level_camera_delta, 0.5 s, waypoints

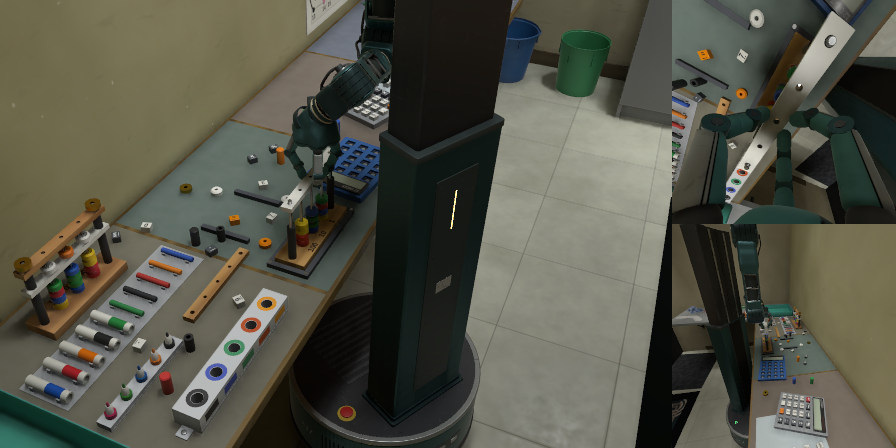R -40 837 1175, -3 100 4, 91 5 -40, 23, tips 0 -27 152, 14 8 149, -14 8 149. Base. Camera 1008, 0 63 77, 100 0 0

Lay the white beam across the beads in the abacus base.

R500519500500500500485t500515494i492495495m508495495 B500500500
